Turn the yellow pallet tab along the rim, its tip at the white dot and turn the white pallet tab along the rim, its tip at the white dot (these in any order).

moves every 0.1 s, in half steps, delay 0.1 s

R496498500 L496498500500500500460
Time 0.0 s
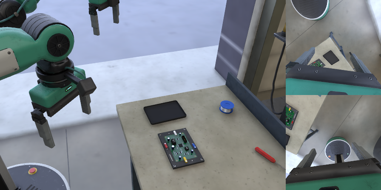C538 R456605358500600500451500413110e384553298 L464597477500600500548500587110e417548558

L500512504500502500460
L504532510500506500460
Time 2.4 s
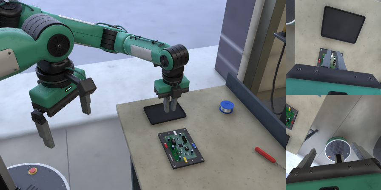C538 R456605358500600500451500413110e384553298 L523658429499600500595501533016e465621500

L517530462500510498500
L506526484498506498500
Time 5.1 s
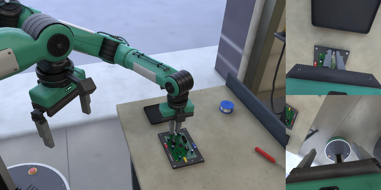C538 R456605358500600500451500413110e384553298 L525674423500600499596500528007e464627494

L496500502502504500500
L496500502502518500500
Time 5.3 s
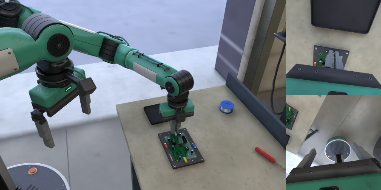C538 R456605358500600500451500413110e384553298 L525674423500600499596500527006e464626494

L496500502500538500500
L496500502500564500500
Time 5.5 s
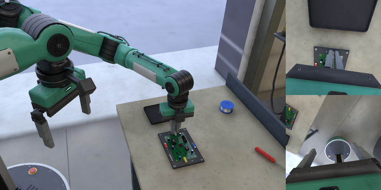C538 R456605358500600500451500413110e384553298 L525674423500600499598500519006e464626494

L498500502500584500500
L498500502500592502500
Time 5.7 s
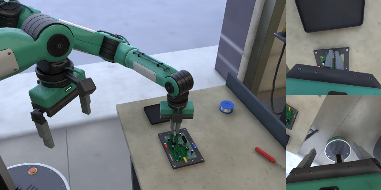C538 R456605358500600500451500413110e384553298 L525674423500600499600500493006e464625494

L498500502500592502500
L498500502500592500500
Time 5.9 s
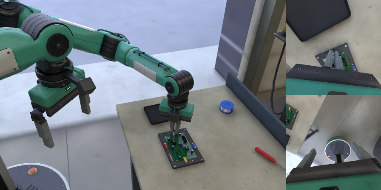C538 R456605358500600500451500413110e384553298 L525674423499600499592500461006e465624494

L498500502500594500500
L498500502500586500500
